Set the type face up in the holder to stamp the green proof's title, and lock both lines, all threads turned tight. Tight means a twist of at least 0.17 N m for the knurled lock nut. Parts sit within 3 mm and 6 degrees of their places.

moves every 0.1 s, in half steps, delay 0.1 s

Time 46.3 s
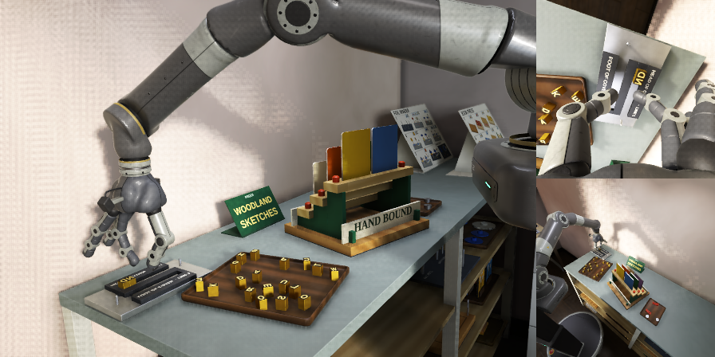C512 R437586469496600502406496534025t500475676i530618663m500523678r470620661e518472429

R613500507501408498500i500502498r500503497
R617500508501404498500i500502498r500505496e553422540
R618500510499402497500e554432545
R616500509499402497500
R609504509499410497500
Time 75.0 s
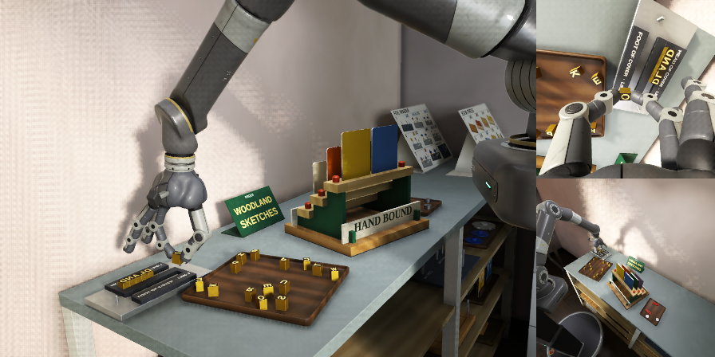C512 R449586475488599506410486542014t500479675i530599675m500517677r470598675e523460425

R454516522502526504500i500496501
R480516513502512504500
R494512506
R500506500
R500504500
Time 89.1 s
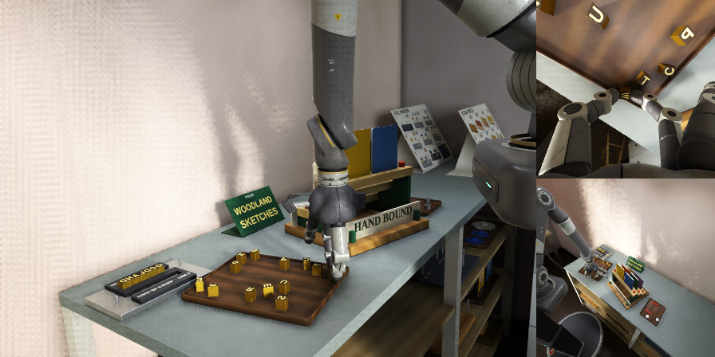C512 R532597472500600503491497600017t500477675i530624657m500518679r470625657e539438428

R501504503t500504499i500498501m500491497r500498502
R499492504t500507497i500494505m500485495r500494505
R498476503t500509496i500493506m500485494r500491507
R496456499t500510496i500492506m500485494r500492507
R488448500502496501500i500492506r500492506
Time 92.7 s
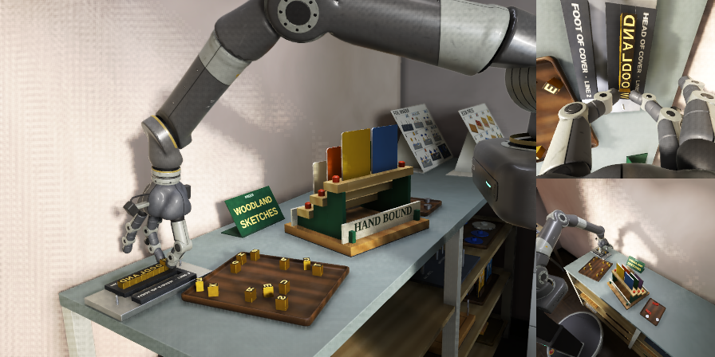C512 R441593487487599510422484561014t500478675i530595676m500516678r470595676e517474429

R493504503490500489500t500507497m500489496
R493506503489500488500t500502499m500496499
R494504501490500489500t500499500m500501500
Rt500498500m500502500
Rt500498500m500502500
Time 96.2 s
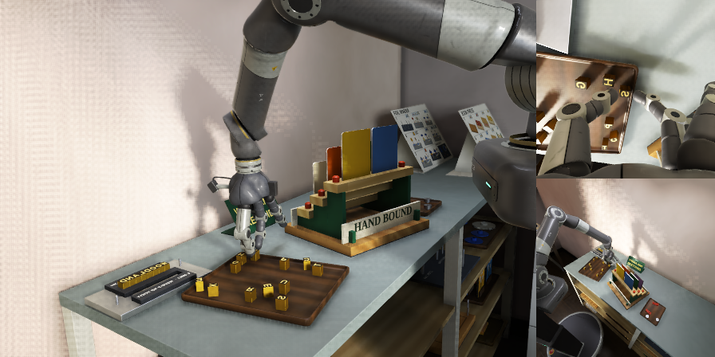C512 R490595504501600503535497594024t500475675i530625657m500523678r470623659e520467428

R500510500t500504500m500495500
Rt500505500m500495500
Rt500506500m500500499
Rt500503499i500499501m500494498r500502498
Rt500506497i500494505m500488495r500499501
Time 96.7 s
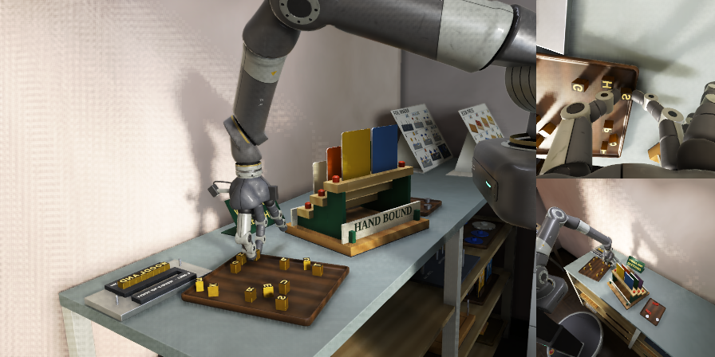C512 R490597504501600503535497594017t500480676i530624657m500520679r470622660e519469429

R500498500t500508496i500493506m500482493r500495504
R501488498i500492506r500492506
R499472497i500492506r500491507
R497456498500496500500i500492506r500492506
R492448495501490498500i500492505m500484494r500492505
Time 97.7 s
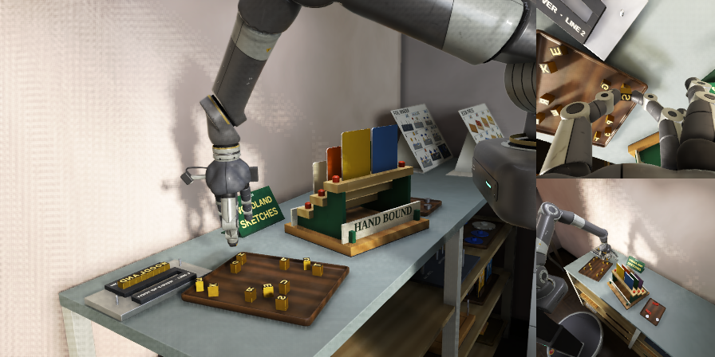C512 R476585495500600508491492599014t500481675i530602673m500518678r470605672e522462423

R399500439509408504500r500497501
R408502444508416505500r500500499
R421506453506426506500i500498501r500502499
R446510469504450505500
R469514482502472504500
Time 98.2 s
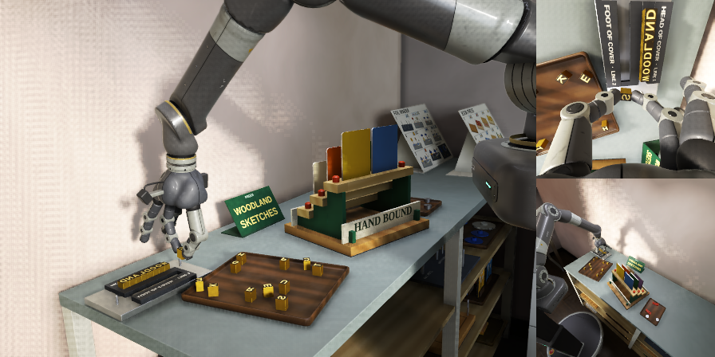C512 R451586481489599511424484563014t500481675i530597676m500518678r470602674e522462421

R488514492501488503500
R498510499
R502508501499500502500
hold
hold
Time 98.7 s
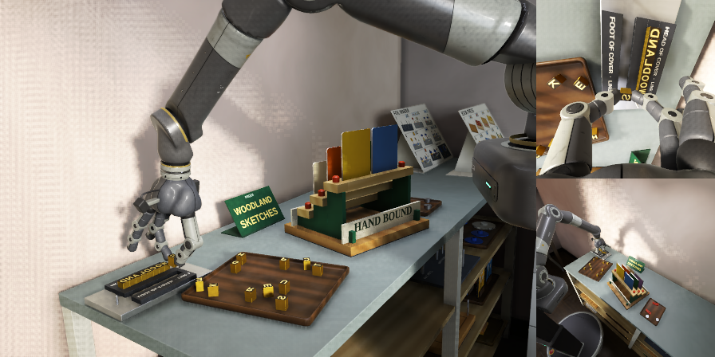C512 R448589479486598511419483556014t500481675i530596676m500518678r470606672e521464422

hold
R503506499501500503500
R504512498502498504500
R503514499
R500514500
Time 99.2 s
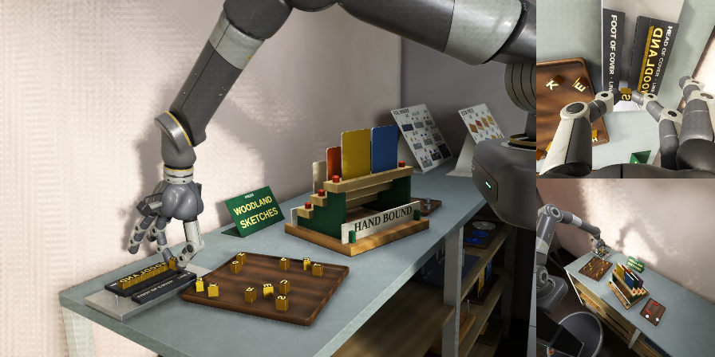C512 R449591479485598512419481555014t500481675i530596676m500518678r470606672e521464423

R502514501
R502510501
R503506499498500499500
R503504499498500496500
R499502504494500491500
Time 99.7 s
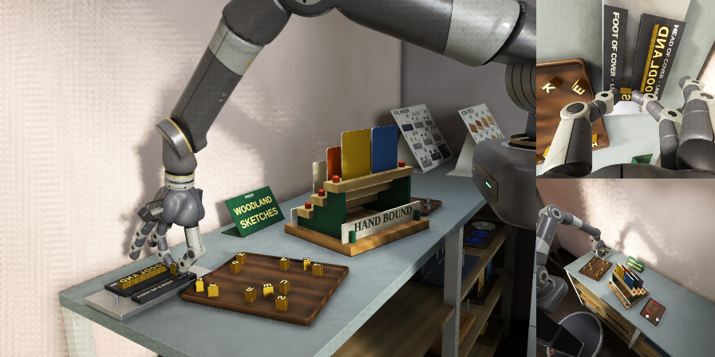C512 R449594479485598511419482555014t500481675i530596676m500518678r470606672e521465423

R498504506490500489500t500506498i500499500m500488496
R498504506490500489500t500502499m500496499r500501500
R498502506492500490500t500499500i500501500m500501500
R499500504496500492500t500498500i500501500m500502500
Rt500498500m500502500r500500501
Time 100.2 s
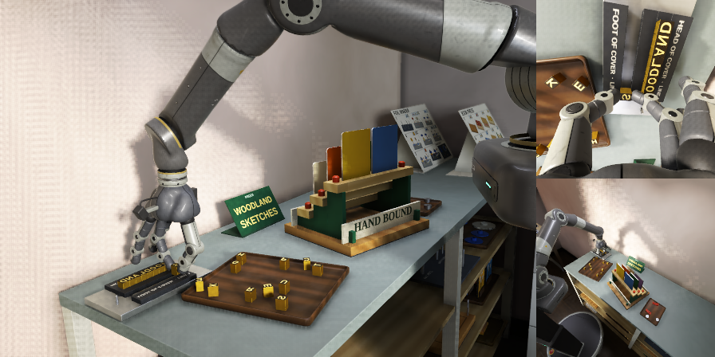C512 R449595480495600503418494556017t500479675i530596676m500520678r470606671e518472428

Rt500498500
Rr500499501
Rm500502500
R498498499t500498500m500503500
R498484499m500504500
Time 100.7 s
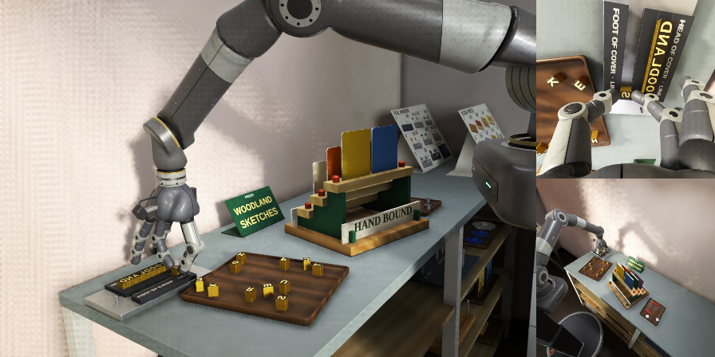C512 R449594480496600503418494556020t500477676i530596676m500520678r470603674e518472428

R500470500500502500500t500499500m500504500r500503498
R504462498500510500500t500499500i500510494m500501500r500509494
R507466493500522500500i500516491r500515489
R514478485500548500500t500499500i500516490r500512491e502492461
R523494477498574499500i500516489r500507495e499502447
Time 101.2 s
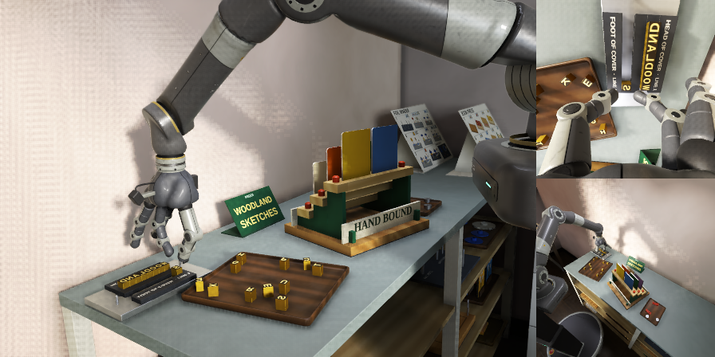C512 R451586479496600504431494572025t500476676i530610669m500523678r470613667e520467423

R528500473498590499500i500513490r500512490e498508441
R530500472498600499500i500510492
R531500470500602500500i500506495r500508493
R531500470500602500500r500505496
R531500470498602499500r500504496
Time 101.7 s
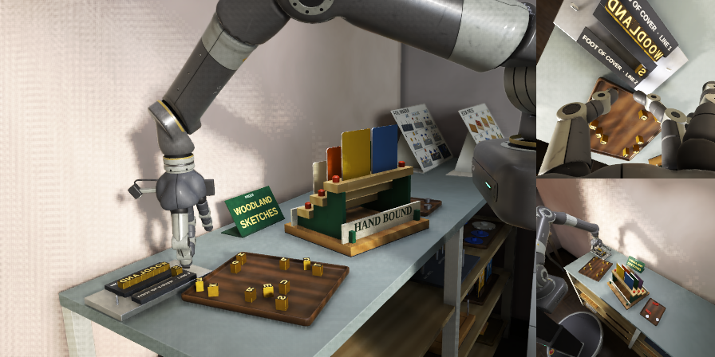C512 R459586471500600505518495598025t500475676i530624658m500523678r470622660e520469407

R530500472498602499500r500503497
R530500472498604499500e503528445
R531502470500602500500
R529504471500596500500
R526508474500590500500
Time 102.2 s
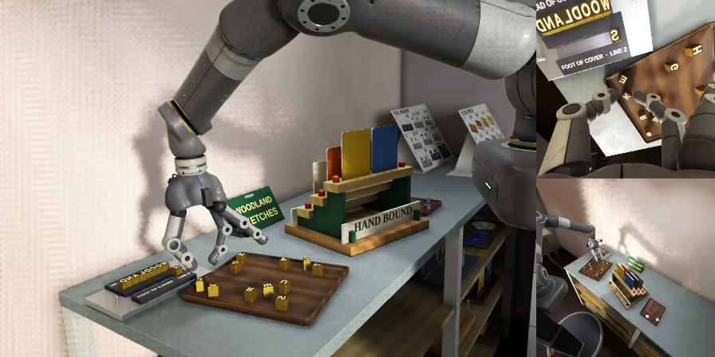C512 R467586463503600502588496548025t500475676i530624657m500523678r470625657e521474394

R521516483498568499500
R515520488498542499500
R508520496500520500500
R501516498500506500500
R500510500
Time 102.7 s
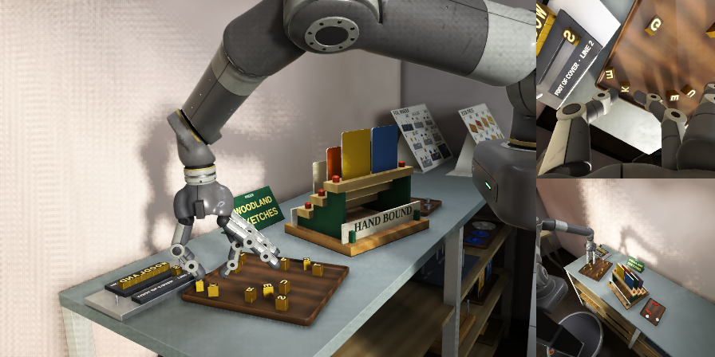C512 R471591459503600500600497503025t500475676i530624657m500523678r470625657e522480387

R500506500
hold
hold
hold
R502506501
R502514504
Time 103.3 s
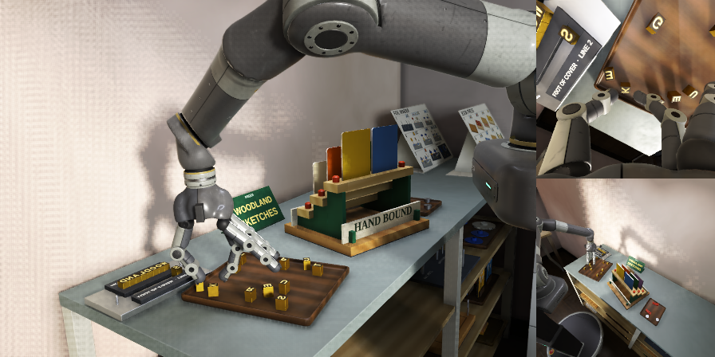C512 R471592459504600500600496503025t500475676i530624657m500523678r470625657e521481387

R502522504
R500524500t500504500m500496500e496522495
R501518498m500495500e497516498
R501512498t500504500e498508499
Rt500505500m500495500
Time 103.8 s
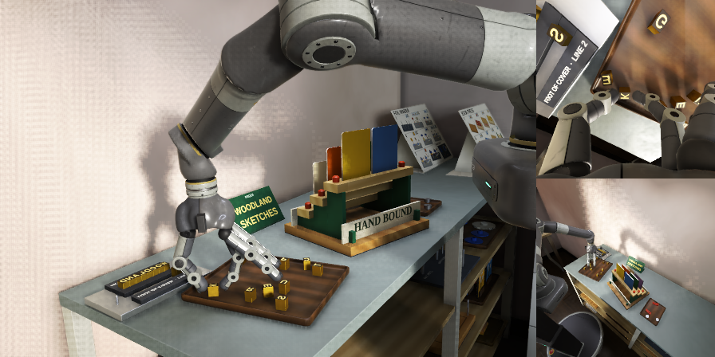C512 R471597460504600500600496504019t500478676i530624657m500520678r470625657e520485388

Rt500499500m500495500
Rt500502499i500499501m500495498r500499501
Rt500506498i500496503m500490496r500493506
R500498500t500510496i500492506m500487494
R500486500i500493506r500492506
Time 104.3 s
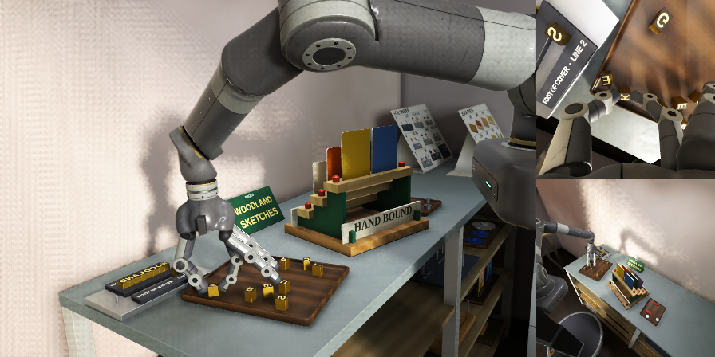C512 R471597460504600500600496504015t500479676i530622660m500517678r470621660e520485387

R499472502t500510497i500492506m500487495r500492506
R499456502500496500500i500492506r500492506
R498448503500490500500i500492506r500492505
R491458506501474498500i500492505r500492505
R483476511501452496500i500492505m500486495r500492505
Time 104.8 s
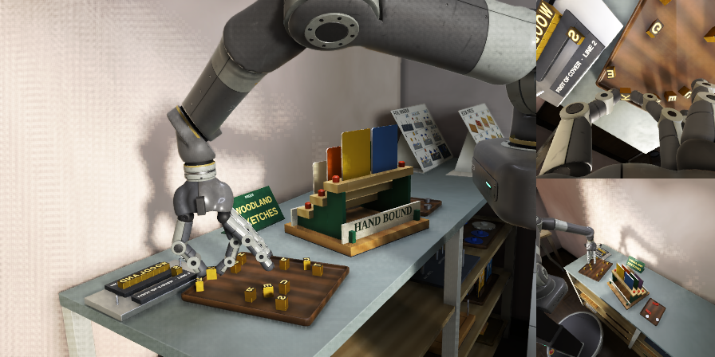C512 R470587460504600501599496514014t500480676i530609669m500517678r470608669e522478388

R473490516501430496500i500495503r500492505
R467496521502416497500i500494503r500492505
R467500521502408497500e492492533
R467500521503406495500
R467500521505406496500i500496502r500499500
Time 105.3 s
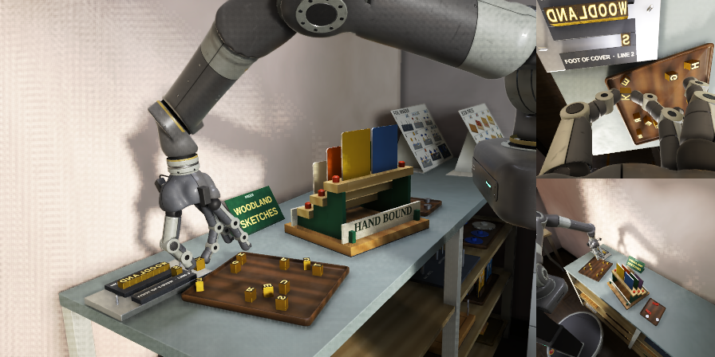C512 R462586466506600507559491581014t500480676i530600674m500518678r470598675e520474398

R467498521506406499500
R468498520504406501500i500496502r500499500
R467498521504406501500r500498501
R469500522506406502500
R469500522505406503500i500498500r500497501
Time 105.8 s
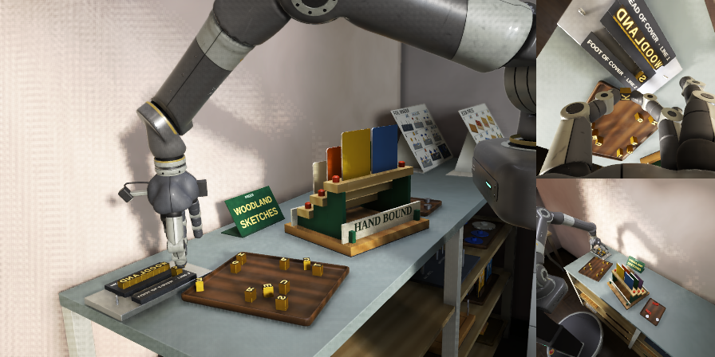C512 R453586471498599513481487597014t500480676i530596676m500518678r470597676e520469406

R472502520505414503500e504478548
R476504518502426504500e504484545
R482510512501448503500e501494539
R490512508501470503500e500498526
R498514503502488501500e498502513
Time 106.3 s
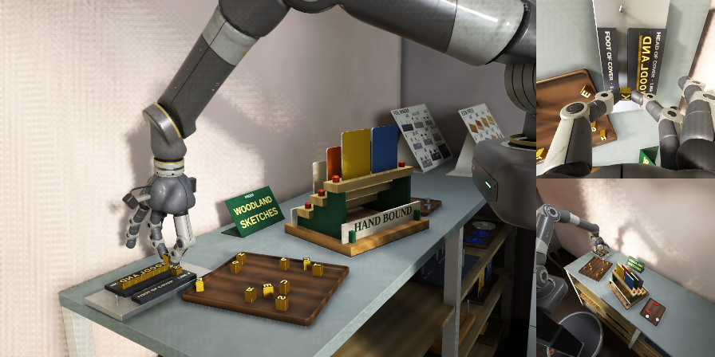C512 R446587476487599511424483563014t500480676i530594676m500518678r470594676e521464419

R500510500e499502504
R500506500500500500500e499504502
R500504500e500502500
hold
hold
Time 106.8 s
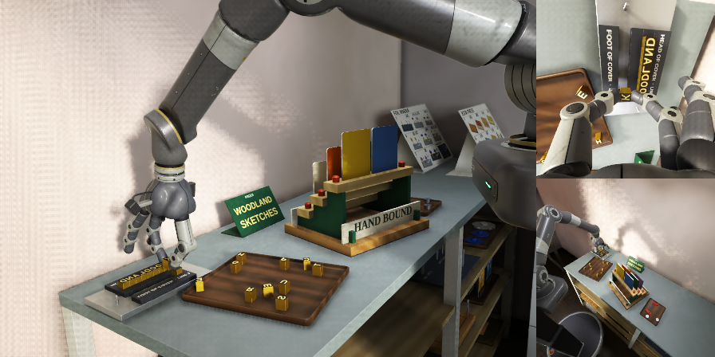C512 R446590476487599511422483561014t500480676i530595676m500518678r470594676e521465421

hold
R502504501501500503500
R502510501503500502500
R502514501
R502516501
R502514501
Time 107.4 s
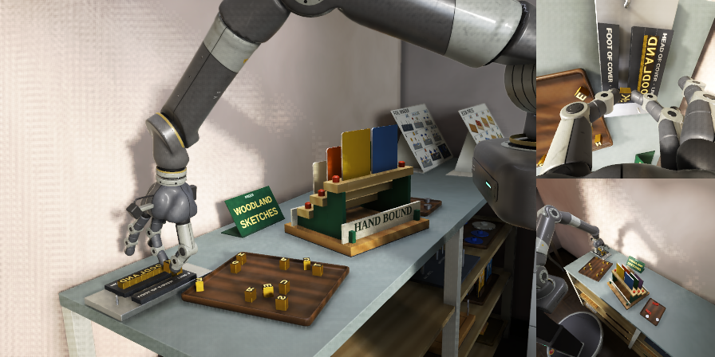C512 R446592476486598512423481560014t500480676i530595676m500518678r470594676e520466420

R502510501
R503506499
R503504499497500498500
R501504503493500493500
R497504508490500486500t500507498m500489496
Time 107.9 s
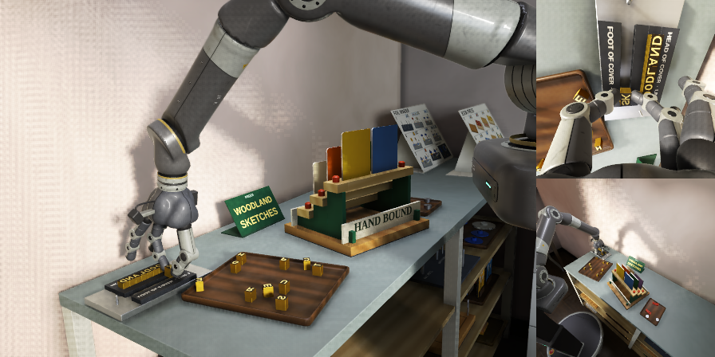C512 R447594476486598511422482561014t500480676i530595676m500518678r470594676e520467421

R497504508490500486500t500502499m500496499
R498502506492500490500t500499500m500501500
R499500504496500495500t500498500m500502500
Rt500497500m500502500
hold
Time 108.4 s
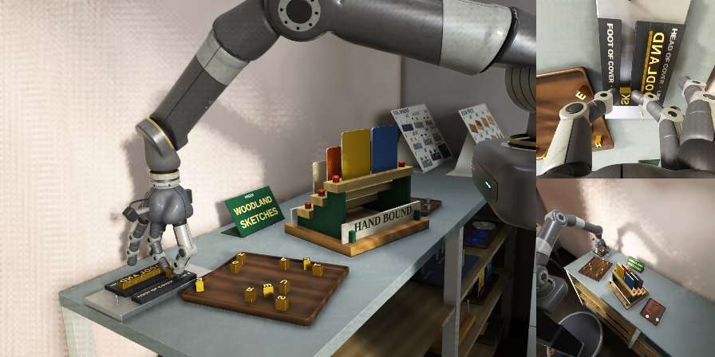C512 R446594478496600504421495561017t500478676i530595676m500519678r470594676e518473427

R500500500i500502499m500503500r500502499
hold
Rm500504500
hold
Rm500504501
hold
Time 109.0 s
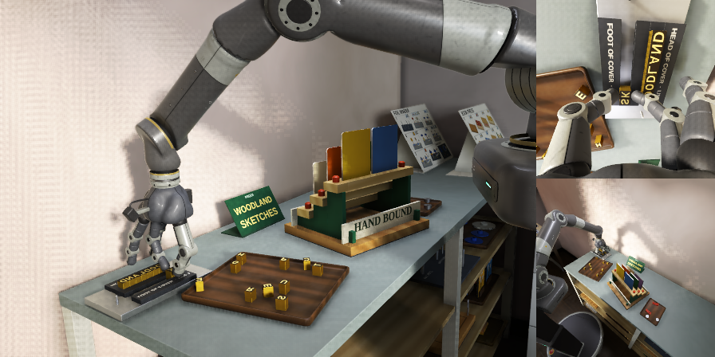C512 R446594478496600504421494562020t500477676i530596675m500520677r470596676e518473426

R499496502t500501500i500528482m500501501r500529481
R499484502t500504499i500526484m500496499r500526484
R503472499t500501500i500521486m500500501r500521485
R512464493498504499500i500509493r500508493
R527464489498510499500m500502501r500504496
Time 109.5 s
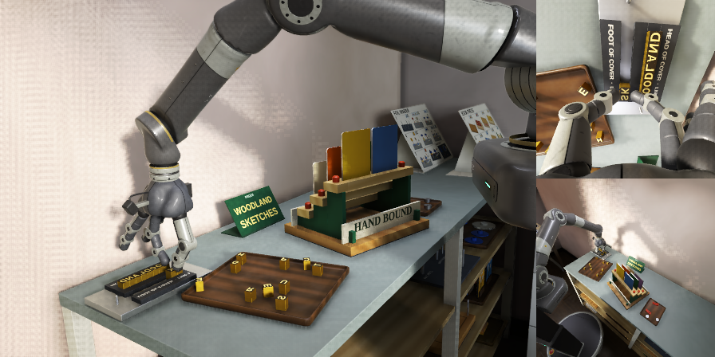C512 R447590477496600504422494562018t500478675i530621660m500519678r470621660e518471426

R555480479500522500500t500499500
R580492466500532500500e524448449
R600498458499540497500e530446440
R612500454499546497500e535446444
R616500454498548499500e540448447
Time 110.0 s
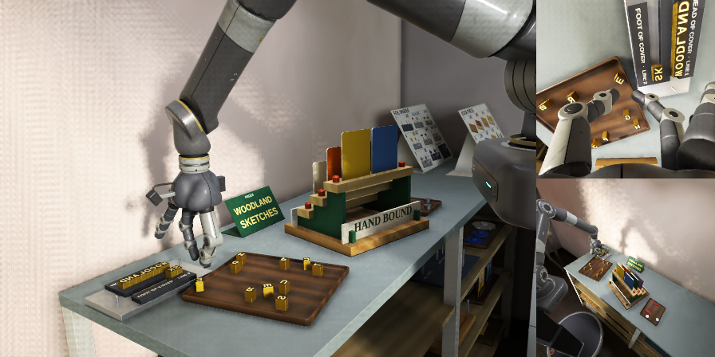C512 R470586468497600504446495584020t500477676i530625657m500521678r470624657e527454413

R613500455498546499500e539454451
R605504457497542498500e534462460
R589512463498536496500e524474470
R561518476499526497500e512490482
R535520487499514497500
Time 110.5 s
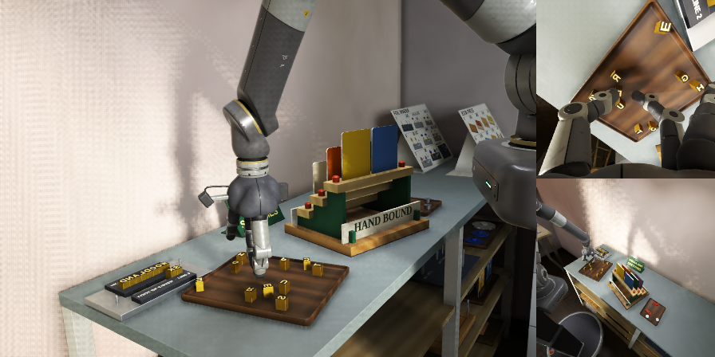C512 R495588458499600504478496598020t500477676i530625657m500521678r470624657e535445404

R513518494498506499500
R503514499
R500508500
R498504499
hold
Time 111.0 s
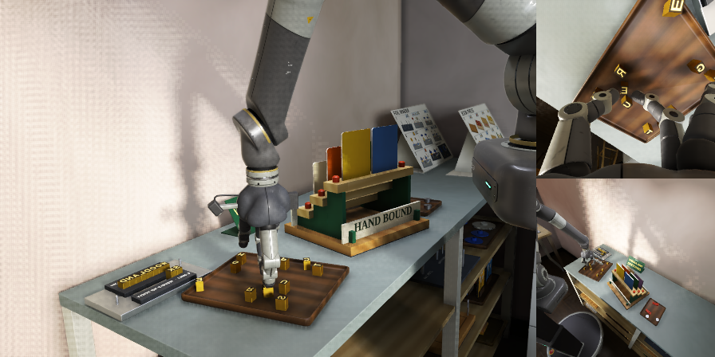C512 R498592457499600503483497598020t500477676i530625657m500521678r470624657e534446404

hold
R500508500
R499516497
R499522497
R500524500t500503500m500495500
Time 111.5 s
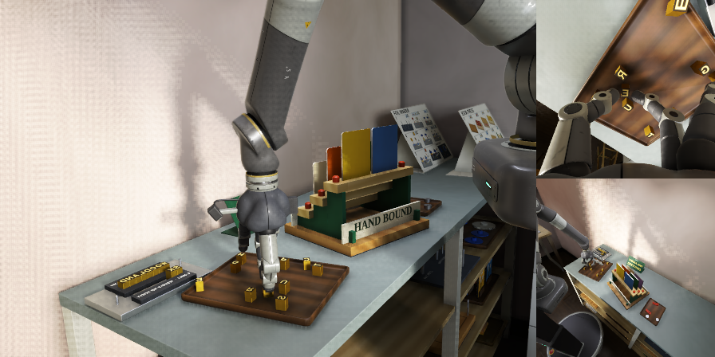C512 R497594456499600503483497598020t500477676i530625657m500521678r470624657e533447404

R500520500t500504500
R500512500m500494500
Rt500504500m500494499
Rt500501500m500498499
Rt500503499i500498502m500493497r500498502
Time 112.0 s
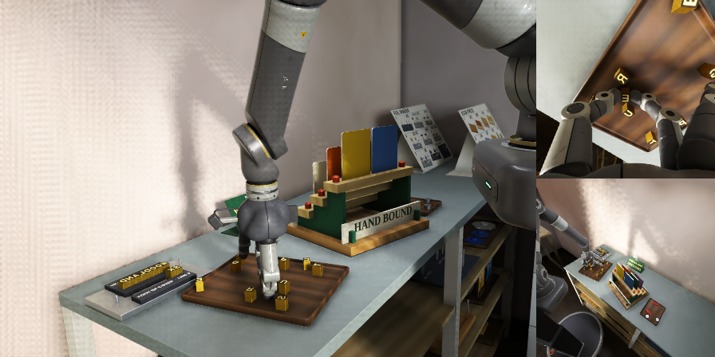C512 R497598456499600503483497598012t500481676i530625657m500516679r470624657e531449405

Rt500507497i500494505m500488495r500496504
R500498500t500509497i500492507m500485494r500493506
R502486501i500492506r500492506
R502474501t500509497i500492506r500492506
R500472500i500492506r500492506
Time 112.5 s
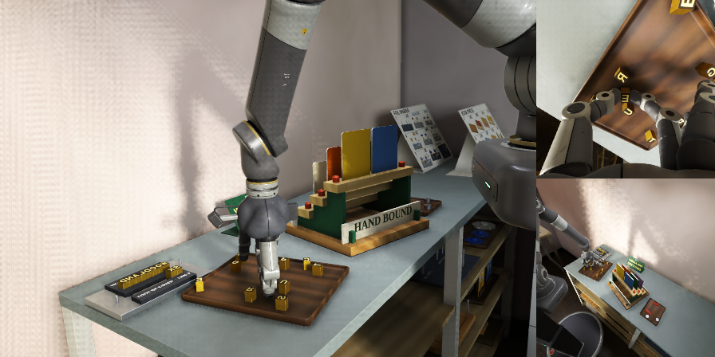C512 R497596456499600503483497598010t500482675i530616664m500515678r470617663e532449405

R500478500501504498500i500492505r500492505
R500488500501514498500i500492505r500492505
R500496500500528500500i500492505r500492505
R500504500500548500500i500492505r500492505
R500510500500562500500i500493504r500492505
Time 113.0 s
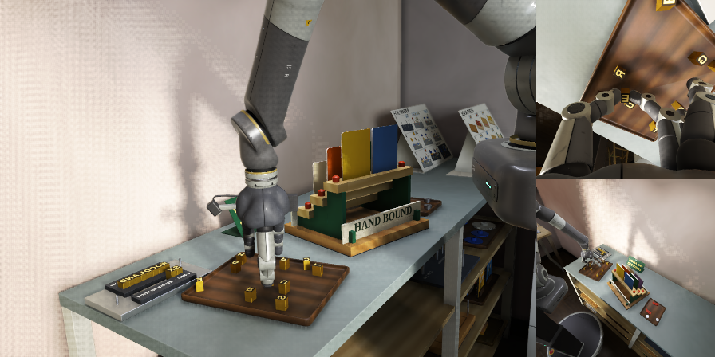C512 R498592456500600503505497600010t500482675i530604672m500515678r470604672e533448400

R501516498500554500500i500496502r500491504
R500520500500536500500e486530481
R499520502500516500500i500498500r500496502
R500516500500504500500
R500508500i500497501
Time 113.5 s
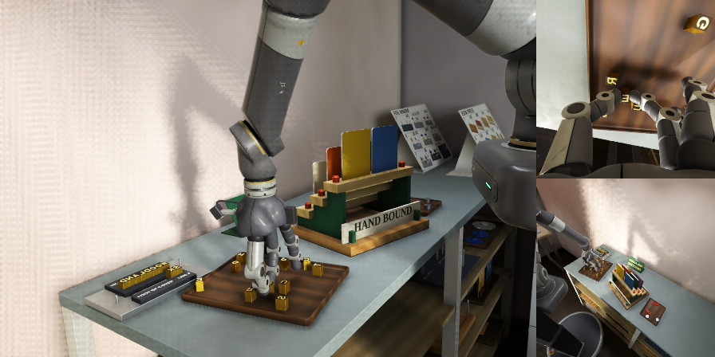C512 R498597456502600503534497594010t500482675i530598675m500515678r470595676e530455396

R502504501i500497501
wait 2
R500500500
hold
Rt500507497m500489496
R500498500t500502499m500496499
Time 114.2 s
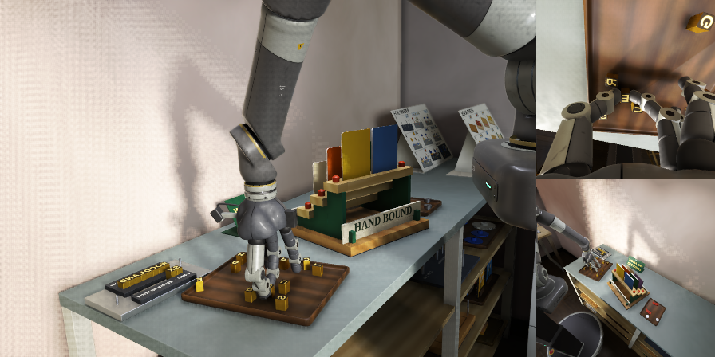C512 R498598456501600503534497594010t500482675i530595676m500515678r470595676e530455397

Rt500499500m500501500
Rt500498500m500502500
R500498500t500500499m500500499
R500484500t500499500m500500499
R497466501t500494500i500504498m500506500r500504498
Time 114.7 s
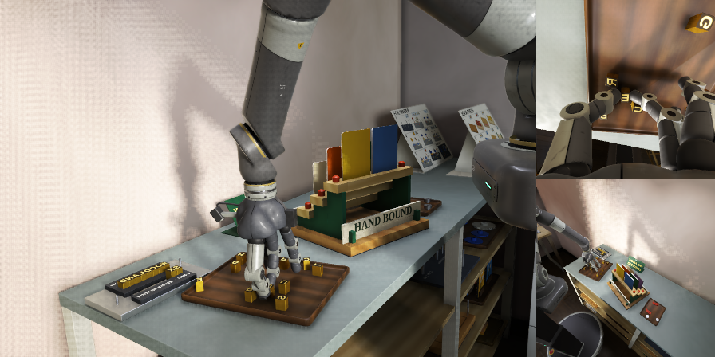C512 R498596456501600503534497594013t500480675i530595676m500517678r470595676e530454396

R488454504500494500500t500493500i500515492m500507500r500516491
R470452509500486500500t500495500i500517491r500522487
R435466519500472500500t500498500i500520487r500519488
R404484530500458500500i500516489m500501500r500514489
R388498536500450500500r500509493
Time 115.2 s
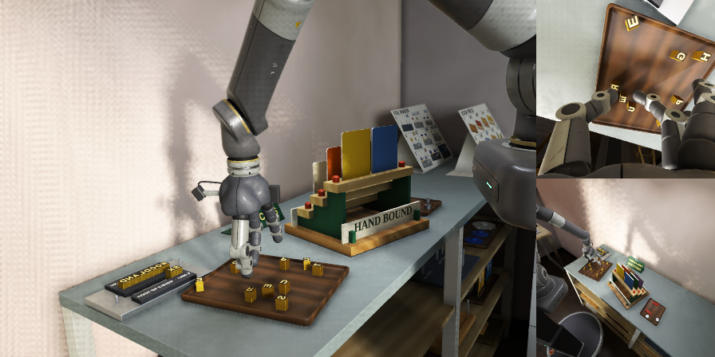C512 R487586459500600504518496598026t500474675i530614665m500523678r470616664e532451398

R387506538500450500500i500507494r500506495e459550547
R410514527500462500500r500503497
R441520516499474502500i500502498
R471520507r500503497
R492516504501496503500
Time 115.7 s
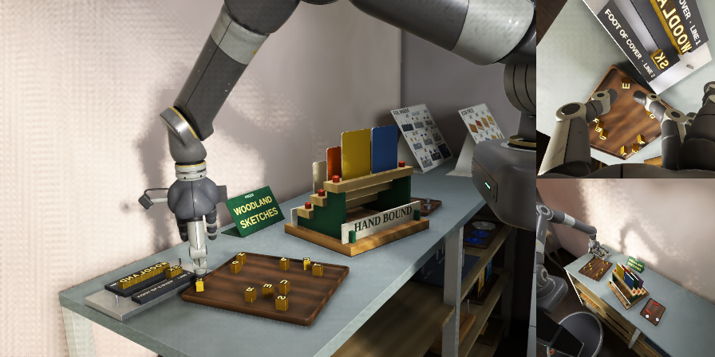C512 R463590467500600503482497598026t500474675i530624657m500523678r470620661e522464410

R500512500r500505496
R501506498r500505496
hold
R500500500r500501499
Rr500501499
hold
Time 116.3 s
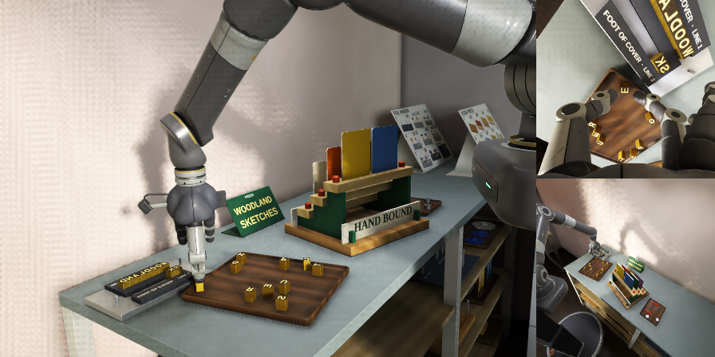C512 R463592467499600503482497598026t500474675i530624657m500523678r470624658e522465410

hold
R500506500
R500514500
R500522500500502500500
R502524501t500503500m500496500
R503520499t500504500m500495500
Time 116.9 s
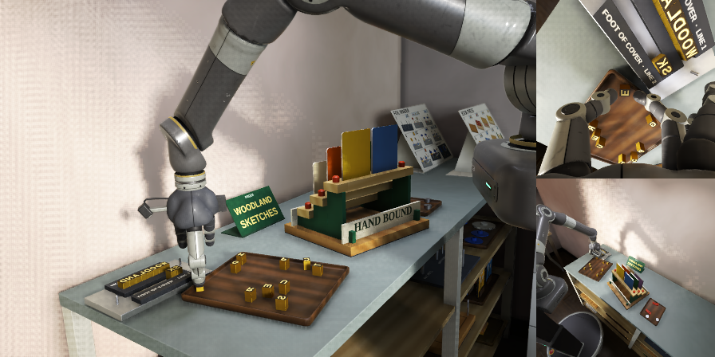C512 R463595467499600504483496598026t500474675i530624657m500523678r470623658e521467410

R500510500
R500504500t500504500m500495500
Rt500504500
Rt500499500m500496500
Rt500501500m500499500r500501499
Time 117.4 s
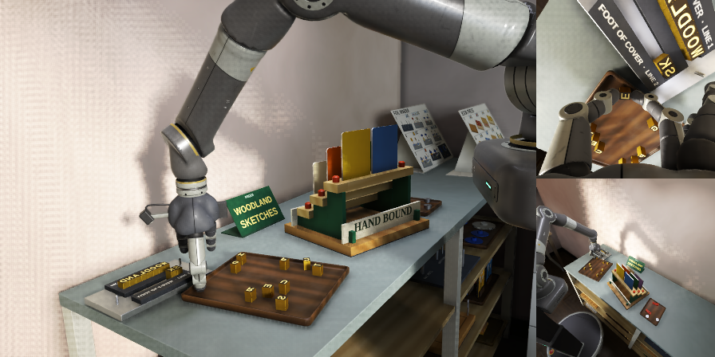C512 R463597467499600504483496598017t500478676i530624657m500519678r470623658e520468410

R499502497t500504499i500498502m500493498r500499500
R499488497t500508497i500494505m500488495r500496503
R498472499t500510496i500493506m500485494r500493506
R496454502500496500500i500492506m500487495r500493505
R492448504502486501500i500492506m500486495r500495504
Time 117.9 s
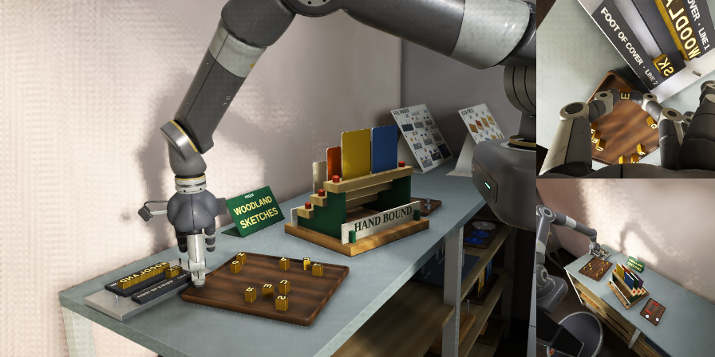C512 R463594467499600504483496598014t500479675i530620661m500517677r470616665e521466410

R471458512506466502500t500509497i500492506r500495503
R449478516511446502500i500492505r500494504
R432494523513430506500i500492505
R431504524512424508500i500492505r500494503e491512535
R446508520509438508500i500492505e490514529
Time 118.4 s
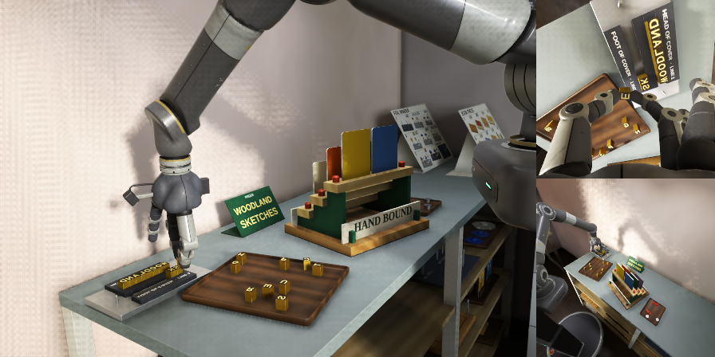C512 R452586470494599509446489584014t500479675i530608669m500517678r470607670e522463414

R465514513506460506500i500492505r500496502e494510524
R482516505502482504500i500493503r500494503
R496512502501496503500
R500506500
R501502498i500498501r500496502
